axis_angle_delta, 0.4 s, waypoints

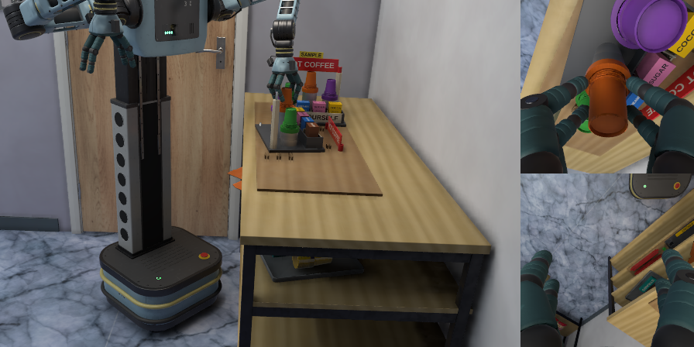R 319 -412 308, 0 0 -100, 0 100 0, 112, tips 19 -66 131, 19 66 131, -19 66 131, -19 -66 131. L 475 172 161, 14 -3 -99, 21 98 0, 39, tips 19 27 131, 19 -28 131, -19 -27 131, -19 27 131. Base. Camera 1597 -1224 619, -61 70 -39, 74 67 6

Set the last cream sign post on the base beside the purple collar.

right position: 0.0 0.0 0.0; rotation: -1.00 -0.09 0.03 0.1; thumb: 0.0 0.0 0.0; index: 0.0 0.0 0.0; middle: 0.0 0.0 0.0; ring: 0.0 0.0 0.0
left position: -0.4 2.0 8.8; rotation: -0.06 0.15 0.99 3.1; gripper: 3.9; thumb: 0.0 0.0 0.0; index: 0.0 -0.1 0.0; middle: 0.0 -0.1 0.0; ring: 0.0 0.1 0.0
base: 0.0 0.0 0.0
